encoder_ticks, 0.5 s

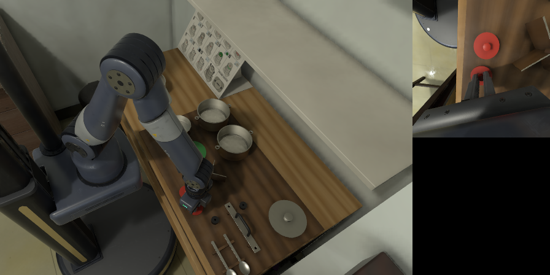R joints 50 37 113 0 30 14, 275 -260 30, 0 0 -100, 90 43 0, 12. Torso joints 453. Base. Camera 69 -564 907, 35 48 -80, 86 -51 7
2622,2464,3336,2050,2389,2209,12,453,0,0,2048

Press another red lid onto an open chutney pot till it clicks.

2554,2343,3386,2049,2459,2278,0,453,0,0,2048
